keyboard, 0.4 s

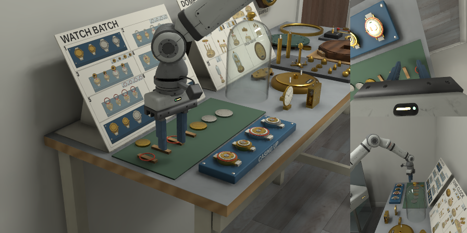R -10 505 985, 1 100 0, -78 1 -63, 43. Camera 565, 0 41 91, 100 1 0

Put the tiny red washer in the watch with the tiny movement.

> a47 f19 w11 q12
